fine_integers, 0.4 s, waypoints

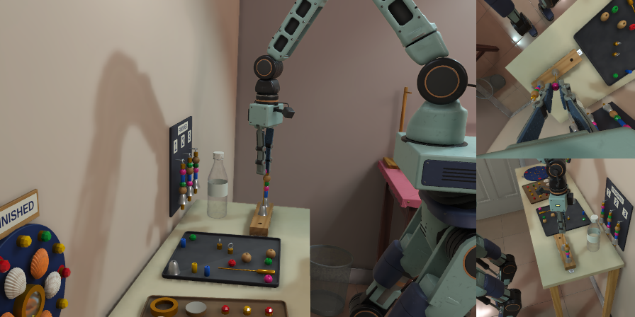R 450 -117 168, 0 0 -100, 39 92 0, 17. Base. Camera 341 1151 499, 14 -96 -24, -99 -15 4
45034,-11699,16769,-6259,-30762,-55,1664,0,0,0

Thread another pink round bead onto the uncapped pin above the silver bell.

45054,-11705,17235,-6257,-30747,-57,0,-8,-6,1
